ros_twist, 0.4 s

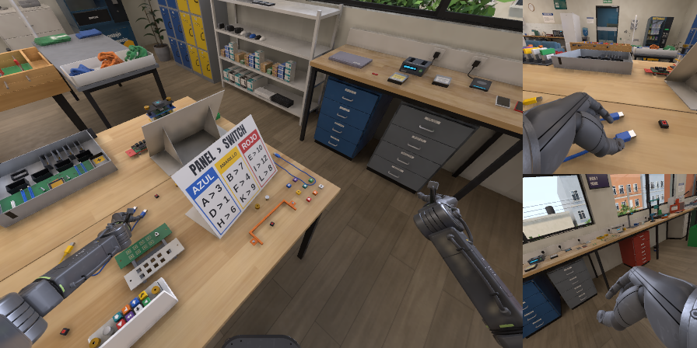R 508 -512 225, 82 -6 -57, -7 -100 0, 12, tips 13 22 104, 13 57 105, 5 36 62, -8 34 56, -18 33 50. L 546 491 38, 65 -19 -74, -28 -96 0, 17, tips 13 -18 105, 13 -60 106, 5 -36 62, -8 -34 56, -18 -33 50. Base. Head 0 48. Camera 131 0 744, 67 0 -75, 0 -100 0

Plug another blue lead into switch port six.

right_twist: {linear: {x: 0.000, y: 0.000, z: 0.000}, angular: {x: 0.00, y: 0.00, z: 0.00}}
right_gripper: {position: 0.012}
right_thumb: {thumb_x: 0.000, thumb_y: 0.000, thumb_z: 0.000}
right_index: {index_x: 0.000, index_y: 0.000, index_z: 0.000}
right_middle: {middle_x: 0.000, middle_y: 0.000, middle_z: 0.000}
right_ring: {ring_x: 0.000, ring_y: 0.000, ring_z: 0.000}
right_little: {little_x: 0.000, little_y: 0.000, little_z: 0.000}
left_twist: {linear: {x: 0.017, y: -0.005, z: -0.042}, angular: {x: -0.02, y: -0.04, z: -0.06}}
left_gripper: {position: 0.017}
left_thumb: {thumb_x: 0.000, thumb_y: 0.000, thumb_z: 0.000}
left_index: {index_x: 0.000, index_y: 0.000, index_z: 0.000}
left_middle: {middle_x: 0.000, middle_y: 0.000, middle_z: 0.000}
left_ring: {ring_x: 0.000, ring_y: 0.000, ring_z: 0.000}
left_little: {little_x: 0.000, little_y: 0.000, little_z: 0.000}
cmd_vel: {linear: {x: 0.000, y: 0.000}, angular: {z: 0.000}}
head: {pan: 0.00, tilt: 0.00}
